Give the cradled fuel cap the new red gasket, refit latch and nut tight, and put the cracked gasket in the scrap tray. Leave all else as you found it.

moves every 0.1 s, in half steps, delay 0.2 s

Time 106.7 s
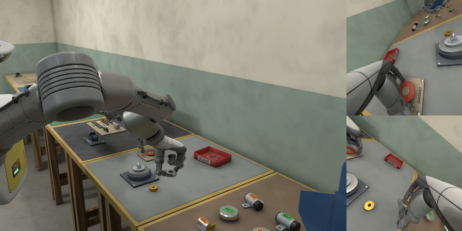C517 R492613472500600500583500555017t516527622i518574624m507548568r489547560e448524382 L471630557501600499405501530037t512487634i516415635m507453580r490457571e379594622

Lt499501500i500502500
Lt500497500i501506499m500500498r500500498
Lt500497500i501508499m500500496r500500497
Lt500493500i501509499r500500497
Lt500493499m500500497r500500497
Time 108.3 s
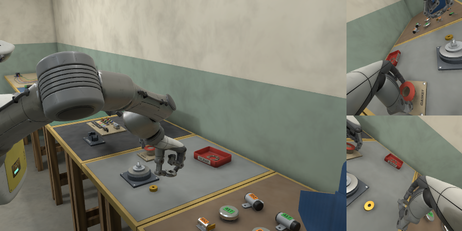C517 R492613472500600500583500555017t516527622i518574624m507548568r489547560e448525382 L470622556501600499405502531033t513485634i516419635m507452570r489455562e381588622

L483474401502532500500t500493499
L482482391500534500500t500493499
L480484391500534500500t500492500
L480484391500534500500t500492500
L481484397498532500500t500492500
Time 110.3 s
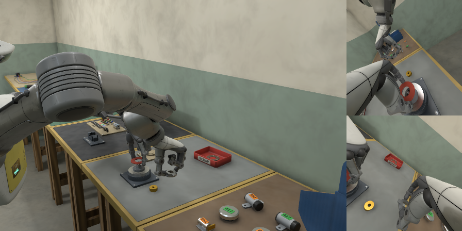C517 R492613472500600500583500555017t516527622i518574624m507548568r489547560e448525382 L463618508501600499433502574034t513485634i516419635m507452570r489454562e409594604

L498514500t499492500
L498508500t499492500
L498506500t499492499
L498504500t499492499
Lt499492499
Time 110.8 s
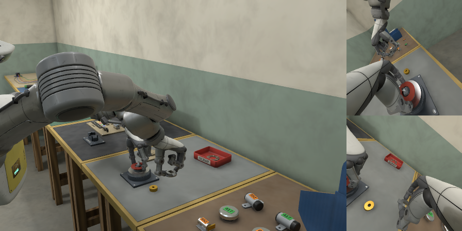C517 R492613472500600500583500555017t516527622i518574624m507548568r489547560e448525382 L463623508501600499433502574033t513485634i516419635m507452570r489454562e408596604

Lt499493499
Lt499493499i501507499
Lt499492499
Lt500496500i501504500
L498498500500502500500t500500501i499500500
Lt500501500i500499500
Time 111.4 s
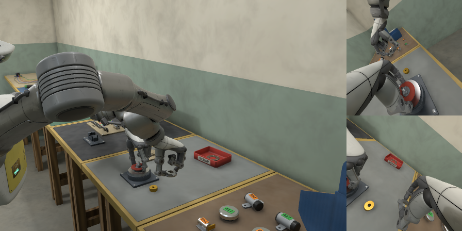C517 R492613472500600500583500555017t516527622i518574624m507548568r489547560e448525382 L463623508501600499433502574034t513485634i517419635m507452570r489454562e408596604

L498498500500500500500i500499500
L498492500500498500500t500501500i500499500
L498482500t500501500i500499500
L498468500t499504500i500495500m500500501
L498458498t499506500i500491500m500501505r500502504
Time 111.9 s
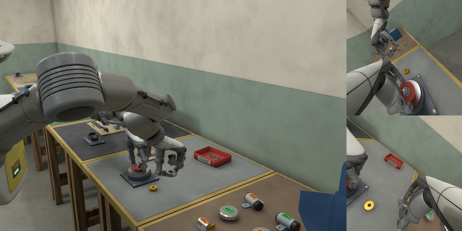C517 R492613472500600500583500555017t516527622i518574624m507548568r489547560e448525382 L463622508501600499433502574037t512488634i516417635m507452570r489454562e408595604

R493498505 L499446508t499504500m500500506r501502507
R484498516 L499434524t500501500m500500506r501502507
R470496533 L500438552t500499500m500500505r500501505
R456494549 L499458584
R447494565 L500474609m500500502
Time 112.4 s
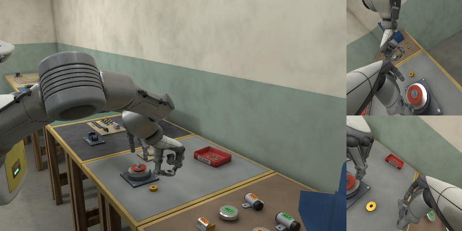C517 R489613475500600500583500555017t516527622i518574624m507548568r489547560e449524385 L463608513501600499433502574045t512492634i516408635m507453578r489456570e407585607

R437496576e513478578 L499480615m500500501
R433496581e510476590 L500480613
R430496583500498500500e508480593 L502482611m500500501
R433496579e506486589 L502482613
R438496572e503488585 L502480611
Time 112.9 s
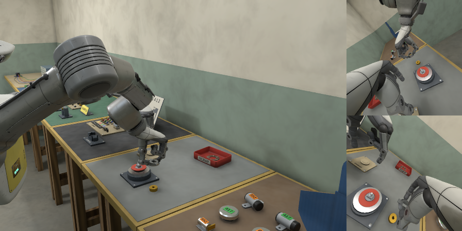C517 R473612495500600500583500556017t516527622i518574624m507548568r489547560e451518405 L463603542501600498433502574045t512491634i516408635m507453580r489457571e387579620

R447502559 L500480609
R461512542 L502480607
R477520524 L501480597
R491524509 L501484583
R496520500 L501486563
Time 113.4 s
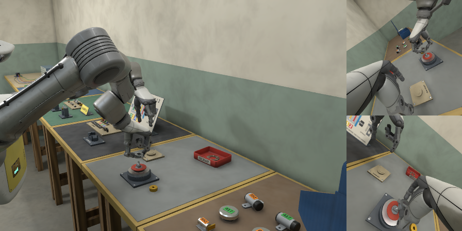C517 R462614509500600500583500556017t516527622i518574624m507548568r489547560e452516422 L464598570501600498433502574045t512491634i516408635m507453580r489457571e372573626

L499490542
L499494524
hold
L498498500
hold
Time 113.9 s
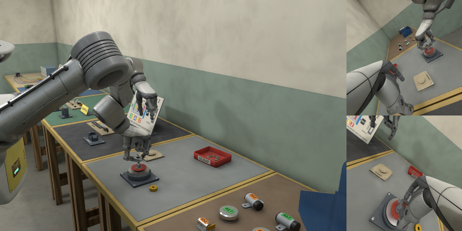C517 R461617509500600500583500556017t516527622i518574624m507548568r489547560e453518423 L464597581501600498433502574045t512491634i516408635m507453580r489457571e369572626

hold
hold
hold
R500498496 L498498496
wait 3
R498500498 L498496498500500498500
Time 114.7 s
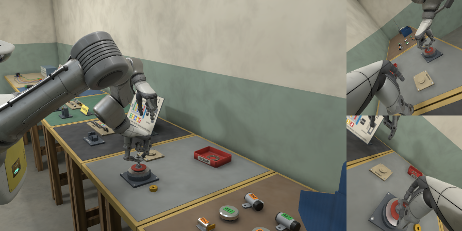C517 R462617509500600500583500556017t516527622i518574624m507548568r489547560e453518423 L464597581501600499433501574045t512491634i516408635m507453580r489457571e369572626

R498504498
R498506498500502500500 L498498496
R498508498
R498508498
R496510498
R496508498
